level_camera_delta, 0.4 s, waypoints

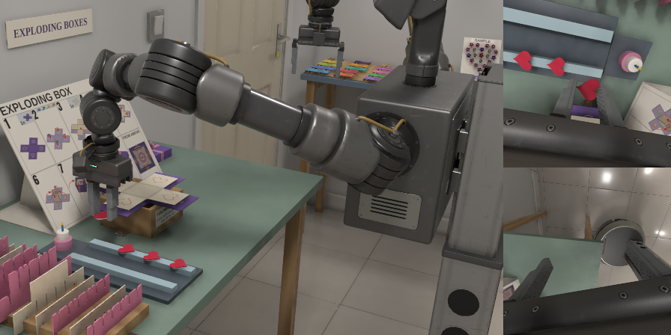R 198 380 1756, 0 100 0, 99 0 -10, 110. L -269 560 1167, 0 100 1, -89 -1 45, 31. Base. Camera 653, 2 36 93, 100 -5 0

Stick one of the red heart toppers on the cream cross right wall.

R500500500 L538468603499582500496 B500500500
